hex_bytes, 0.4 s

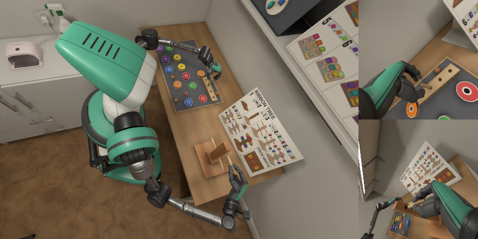R 340 754 132, -28 0 96, 94 20 28, 3, tips 15 37 124, 23 54 125, 6 56 125, -10 43 56, -22 42 51. L 329 869 729, -1 100 0, -99 -1 -13, 28, tips 15 -25 124, 23 -68 125, 6 -69 125, -10 -41 66, -21 -39 60. Base. Camera 1783, 12 90 43, 99 -13 0

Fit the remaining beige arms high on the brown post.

8127F08057C87F37FFFFF8008008008008008008008008008008008008008008008057FE9DB80380E7F2CA67FD7CF800800834800800845800800800800800800800800800800
